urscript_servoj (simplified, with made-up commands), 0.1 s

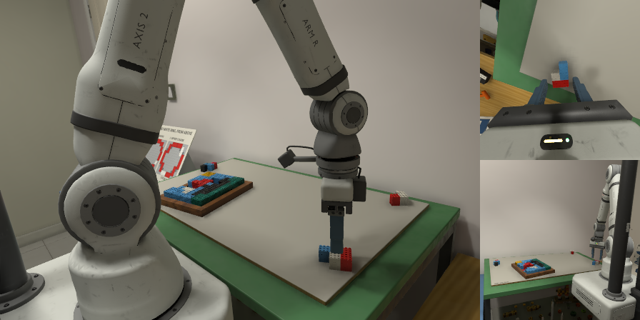R joints 24 15 137 0 28 37, 378 -142 65, 0 0 -100, 87 49 0, 50. Torso joints 553. Base. Camera -61 -403 363, 63 73 -27, 74 -67 -8
servoj([0.4184, 0.2667, 2.3860, -0.0047, 0.4908, 0.6416])
rq_move(139)
set_torso([0.553])
set_base([0.000, 0.000, 0.0000])

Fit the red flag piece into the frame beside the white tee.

servoj([0.4170, 0.2872, 2.3904, -0.0082, 0.4655, 0.6468])
